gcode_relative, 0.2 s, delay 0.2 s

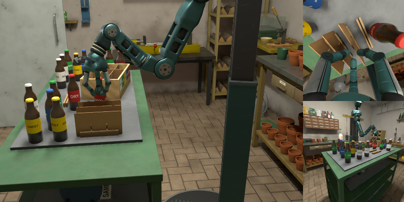R 448 219 1011, 0 -1 -100, -65 -76 1, 22, tips 0 -19 153, 17 10 152, -17 10 153. Base. Camera -36 1320 1422, 22 -91 -36, -97 -23 -1

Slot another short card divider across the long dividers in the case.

G91 G1 X-0.4 Y-0.7 Z-0.7 A0.0 B0.0 C0.0 S22.3
